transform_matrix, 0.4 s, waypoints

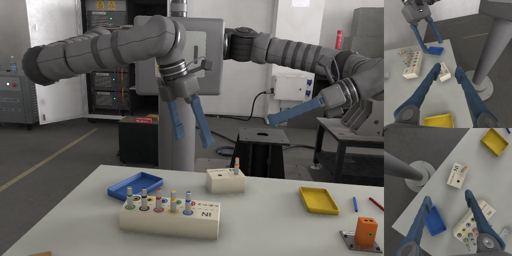R 482 3 144, -11 29 -95, 83 56 8, 92. L 480 215 186, -28 -85 -45, -86 43 -27, 40. Camera 1208 -94 378, -95 12 -28, 12 99 2
right matrix: -0.550 0.828 -0.109 0.482 0.778 0.555 0.293 0.003 0.303 0.077 -0.950 0.144; gripper: 0.092
left matrix: -0.422 -0.863 -0.278 0.480 -0.318 0.428 -0.846 0.215 0.849 -0.269 -0.455 0.186; gripper: 0.040

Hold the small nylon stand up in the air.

right matrix: -0.166 0.985 -0.046 0.491 0.895 0.170 0.413 0.029 0.414 0.027 -0.910 0.104
left matrix: -0.083 -0.994 -0.074 0.494 -0.080 0.081 -0.994 0.211 0.993 -0.076 -0.086 0.166
